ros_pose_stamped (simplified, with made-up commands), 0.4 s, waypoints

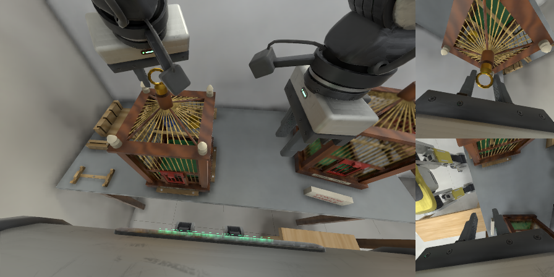R 269 -132 333, 0 -1 -100, 100 -2 0, 34. L 369 126 390, 47 21 -86, -42 91 0, 37. Base. Head 4 55. Camera 112 5 550, 57 4 -82, 7 -100 0
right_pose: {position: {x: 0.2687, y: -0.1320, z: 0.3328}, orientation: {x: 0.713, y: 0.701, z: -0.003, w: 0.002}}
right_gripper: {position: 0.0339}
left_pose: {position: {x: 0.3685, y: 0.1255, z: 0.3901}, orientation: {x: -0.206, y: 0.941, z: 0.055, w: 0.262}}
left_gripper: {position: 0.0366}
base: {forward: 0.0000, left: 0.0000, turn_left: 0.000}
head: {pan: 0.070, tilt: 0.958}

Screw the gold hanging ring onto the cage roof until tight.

left_gripper: {position: 0.0577}
base: {forward: 0.0001, left: 0.0000, turn_left: 0.000}
